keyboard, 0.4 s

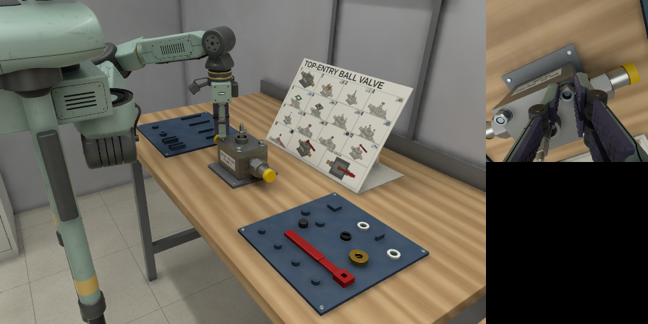R -61 419 1014, 0 100 0, -12 0 99, 16. Base. Camera 534, 0 46 89, 100 0 0

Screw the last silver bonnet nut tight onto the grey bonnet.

> e3 x2
